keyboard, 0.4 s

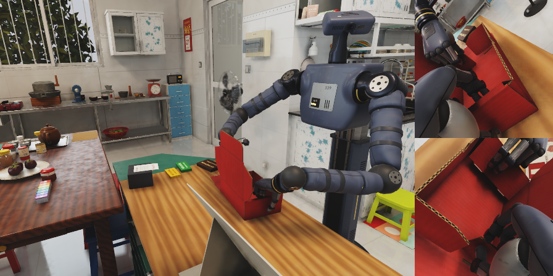R 91 522 1014, -16 99 -6, 32 -1 -95, 0, tips 22 39 107, 19 52 110, 6 46 62, -10 43 56, -22 42 51. L 200 515 838, -16 97 17, 30 22 -93, 46, tips 15 -16 124, 24 -79 125, 6 -76 125, -10 -39 60, -22 -40 57. Base. Camera 1299, -1 29 96, 100 3 0

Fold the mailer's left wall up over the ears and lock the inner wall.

L> f1 w1 x2 ring 0 -1 3 little 1 0 1
